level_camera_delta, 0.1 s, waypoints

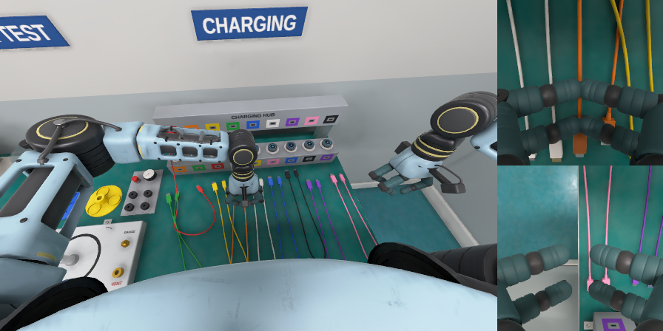R 379 412 186, 2 98 -20, -99 0 -10, 14, tips 19 -15 109, 19 15 109, -19 15 109, -19 -15 109. L -13 516 187, 1 97 -24, -100 0 -6, 0, tips 19 6 109, 19 -6 109, -19 -6 109, -19 6 109. Base. Head -6 57. Camera 1331, 0 84 54, 100 0 0

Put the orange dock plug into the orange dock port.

R500500500500500500501t500500500i500500500m500500500r500500500 L500486496500499499500t500495497i500507495m500506496r500493495 B500500500
